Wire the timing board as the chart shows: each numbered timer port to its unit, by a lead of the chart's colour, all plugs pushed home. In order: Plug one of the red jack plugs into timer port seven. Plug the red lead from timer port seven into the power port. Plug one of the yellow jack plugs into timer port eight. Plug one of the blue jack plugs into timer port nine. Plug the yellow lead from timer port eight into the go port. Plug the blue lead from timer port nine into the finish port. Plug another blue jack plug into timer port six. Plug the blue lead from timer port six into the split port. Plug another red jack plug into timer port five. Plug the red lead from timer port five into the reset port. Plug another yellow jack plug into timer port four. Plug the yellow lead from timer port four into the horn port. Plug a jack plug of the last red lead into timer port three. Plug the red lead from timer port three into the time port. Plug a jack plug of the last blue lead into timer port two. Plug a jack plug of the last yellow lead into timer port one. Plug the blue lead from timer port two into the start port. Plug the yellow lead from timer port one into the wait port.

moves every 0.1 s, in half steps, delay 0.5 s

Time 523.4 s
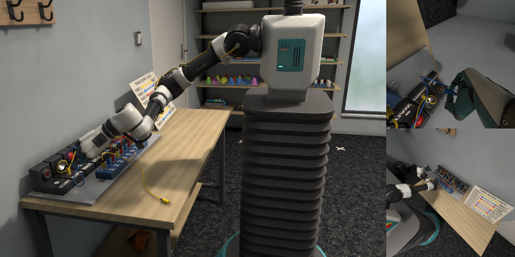C520 R400607487425548545461523411001t517535606i519556608m507545563r490544555l478542551e476563560

Rt502517490i504483489
Rt501513493i502487492m500500499
R502496499t501509496i502491495
Rt501509495
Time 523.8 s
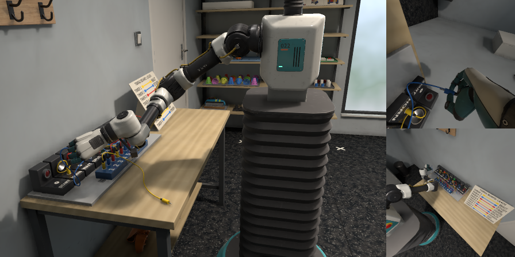C520 R394607482415543529470503405001t517535606i519556608m507545563r490544555l478542551e478565560

hold
Rm500500501
hold
R503494500
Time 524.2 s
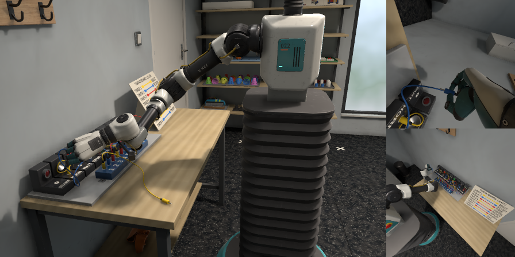C520 R393607482413542525472500404001t517535606i519556608m507545562r490544555l478542551e478565560

Re492498503
Re488496504
R502500499
Re493498500
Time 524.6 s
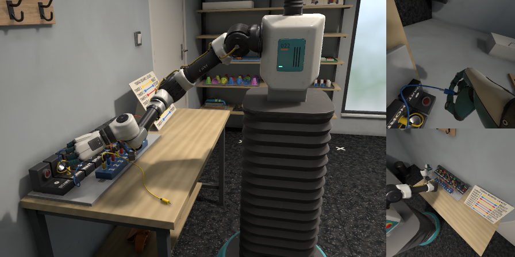C520 R393607481413542525472500404001t517534607i520556608m507545562r490544555l478542551e478566560

hold
hold
R503492500
hold
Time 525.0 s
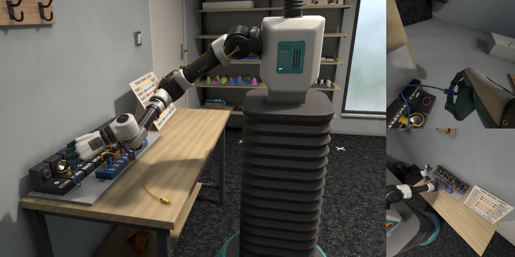C520 R393608481413542525472500404001t517534607i520556608m507545563r490544555l478542551e476565561

hold
B504501497
B511502491
B520503483
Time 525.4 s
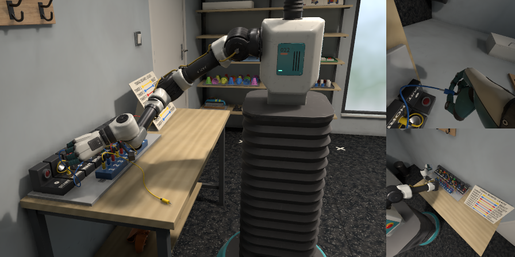C520 R393607481413542525472500404001t517534607i520556608m507545563r490544555l478542551e475564561

B528504477
B535505471
B542506466
B546506463
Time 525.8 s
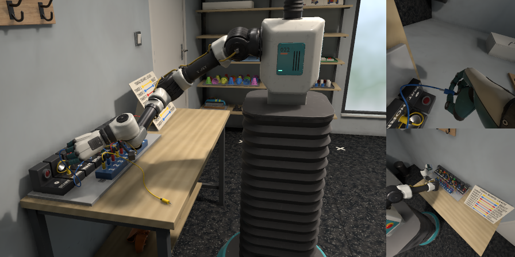C520 R392607483413542526471499404001t517534607i520556608m507545563r490544555l478542551e476564561

B549506460
B550506459
B550507459
B548507460
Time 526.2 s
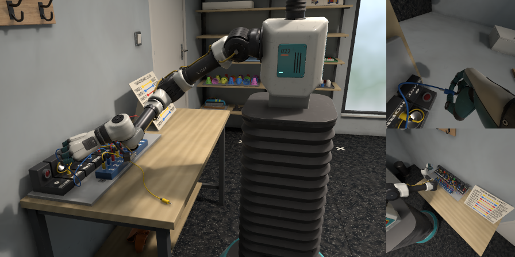C520 R387607484416542534463500407001t517534607i520556608m507545563r490544555l478542551e477565555

B545506463
B541505467
B534505473
B527504478
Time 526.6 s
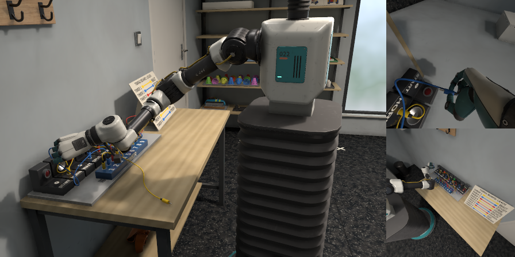C520 R379607487421542544452500412001t517534607i520556608m507545563r490544555l478542551e477564547

B518503484
B510501491
hold
hold
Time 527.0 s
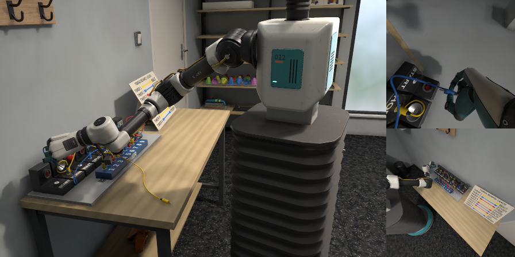C520 R373608490425542551443500418001t517534607i520556608m507545563r490544555l478542551e477564541

hold
hold
hold
R500502497
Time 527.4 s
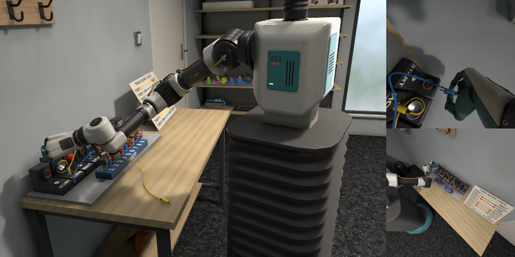C520 R372607492427542554441500420001t517534607i520556608m507545563r490544555l478542551e477564539

R500508500
R500512500
R500514500
R502514499
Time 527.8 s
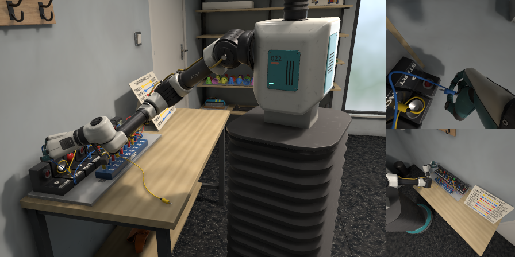C520 R372607492427542554441500419001t517534607i520556608m507545563r490544555l478542551e477564539

R502510499
R502504499
hold
hold
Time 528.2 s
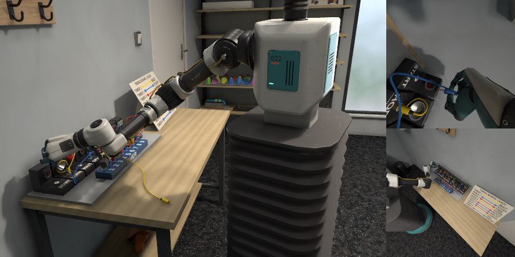C520 R371610492427542554441500420001t517534607i520556608m507545563r490544555l478542551e478567538

hold
R501510502497500502500
R501526502492500506500
R503544500489500509500
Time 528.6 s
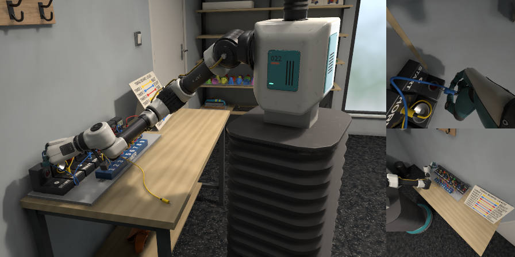C520 R371612492427542554441500419001t517534607i520556608m507545563r490544555l478542551e479570536

R502552499487500510500
R503544498490500507500
R503524498
R503508500
hold
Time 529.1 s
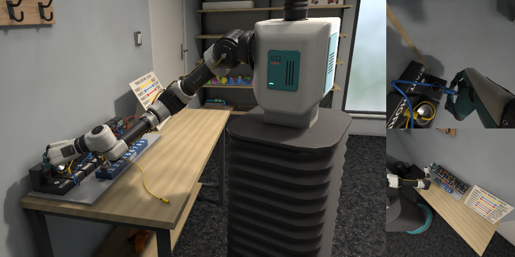C520 R371616492426542552441495420001t517534607i520556608m507545563r490544555l478542551e481574534

R502496499500498500500
hold
hold
R503498498
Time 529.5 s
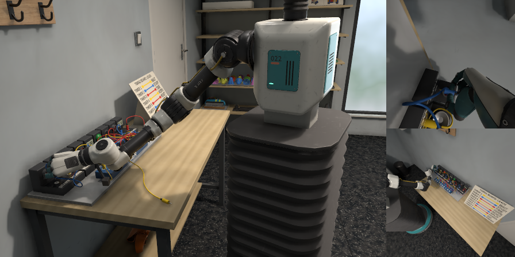C520 R371625492424542550441488420001t517534607i520556608m507545563r490544555l478542551e483578530

R505500496
R506502498
R504504499
R502506499
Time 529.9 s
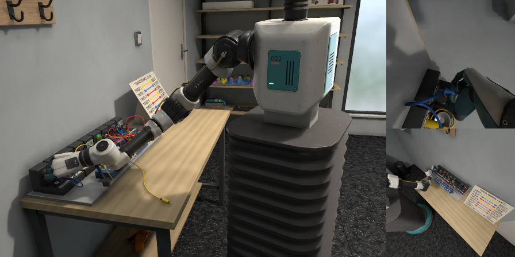C520 R371625492424542549442488420001t517534607i520556608m507545563r490544555l478542551e483578530

R502506499
Rt502512494i501489493
Rt503514493i502487492
R503500500t503516491i501485490
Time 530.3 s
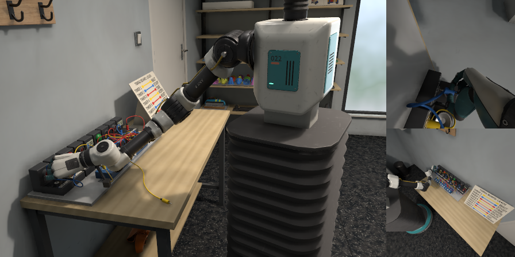C520 R372626492424542549442488420001t517534607i520556608m507545563r490544555l478542551e483579529

Rt503518490i501484489
Rt504519489i504482488
R504500499t504521487i504480486
R504504499t505522486i505479485
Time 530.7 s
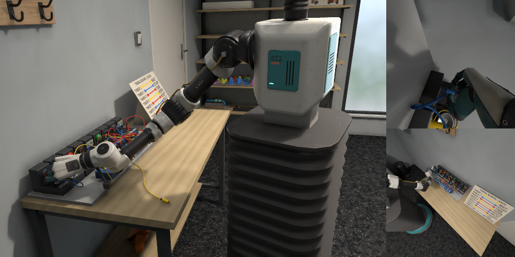C520 R372627491424542549442488420001t516534607i521556608m507545563r490544555l478542551e483580529

R506510498
R507516502t505523485
R508518504
R508524504
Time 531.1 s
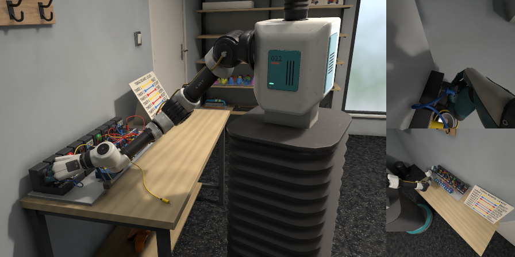C520 R372628492424542549442488420001t516534606i519556608m507545563r490544555l478542551e484580529

R508528504
hold
hold
hold
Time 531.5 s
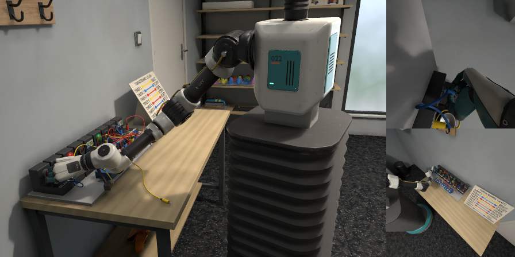C520 R372629492424541549442488420001t516535606i519556608m507545563r490544555l478542551e484580528

R506510505
R505506504500500500500
R504500502
R503496500t506521487i505478484
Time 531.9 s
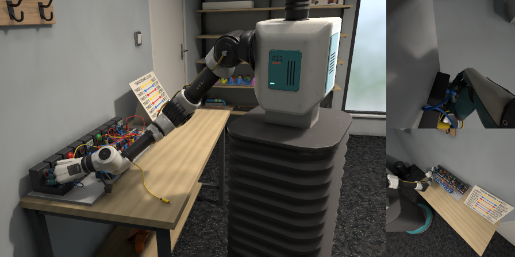C520 R372631492423541549442487420000t514536606i518557609m507545563r490544555l478542551e484581527

Rt505516492i503484489m500499503r500498502l500499501
Rt504504498i501498496m500498507r500498503l501498505
Rt503494500i499508498m499499506r500496507l501498506
Rt502492501i498510499m499499508r500498508l501498507
Rt501491501i498509500
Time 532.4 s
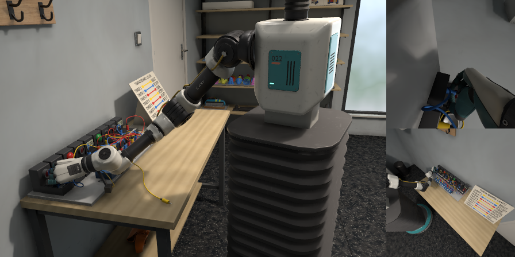C520 R372631492423542549442487420000t514536606i518556609m507545563r490544555l478542551e484581527

R502494499t500496500i499504500m500500502
Ri500500501m500501502r500500502l500500501
Rt500501500
R505488496i500499500
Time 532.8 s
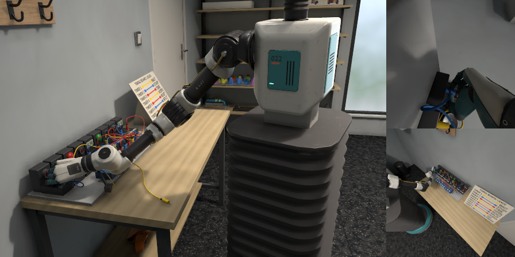C520 R372631492424542549442488420004t517533606i518561607m506544569r490540561l478540556e484581527

R510478493
R517464489r500501500
R521454489
R519456488
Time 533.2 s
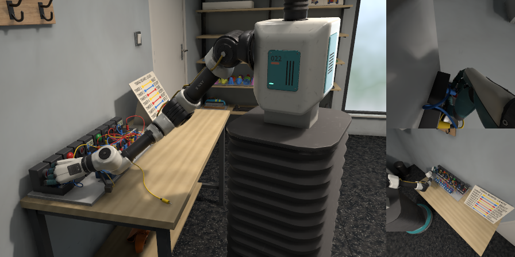C520 R372631492423542549442488420013t517527606i517566608m506544574r490540566l479539559e484581527

R515464491
R510480493
hold
R502496499
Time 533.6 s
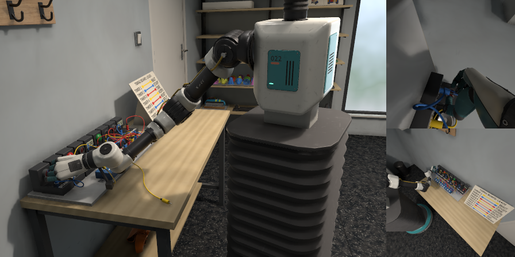C520 R374626491423542549442487420012t517528607i517566608m506544574r490540566l479539559e485580530

hold
hold
R505490496
R510484493498500497500
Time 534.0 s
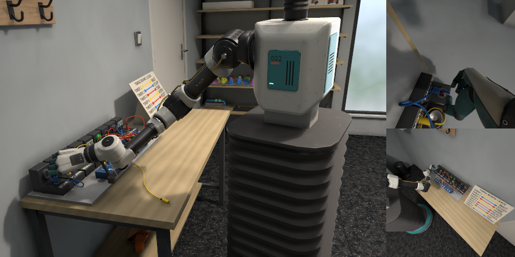C520 R377621489423542549442487420012t517528607i517566608m506544574r490540566l479539559e485577534

R521480484494500489500
R532480473489500483500
R543482464486500478500
R551488458482500473500
R555490453482502471500
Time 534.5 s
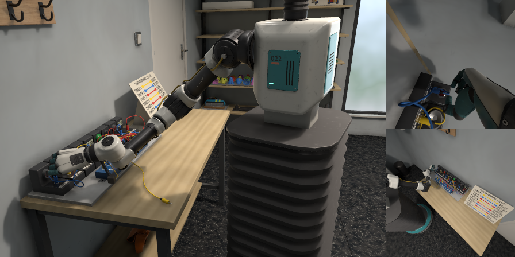C520 R377620489424542549442487420012t517528607i517566608m506544574r490540566l479539559e484576535

R558492451481502469500
R558492451481500469500
R557494453481500469500
R557494453478502469500
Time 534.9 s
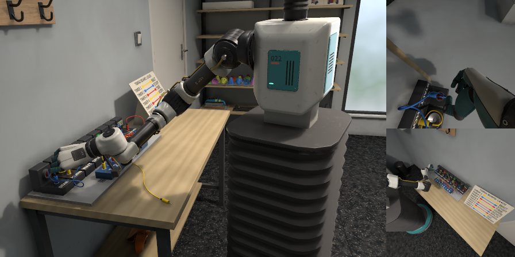C520 R383617484429554545440488421012t517528607i517566608m506544574r490540566l479539560e484572538

R555494453478502469500
R555494453481500469500
R556494452481500469500
R555494453480500470500
